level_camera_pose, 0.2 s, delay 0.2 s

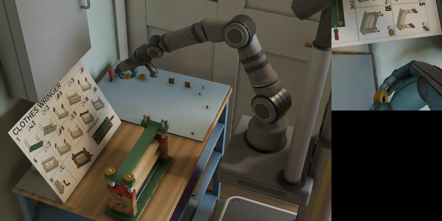R -156 1097 1486, -5 90 44, -100 -2 -7, 22, tips 13 21 104, 18 54 105, 3 56 105. Base. Camera 1249, -1 65 76, 100 1 0
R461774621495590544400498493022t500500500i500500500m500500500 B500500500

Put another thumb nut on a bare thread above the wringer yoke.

R478758597486590541405499468007t501516496i499492497m500494498
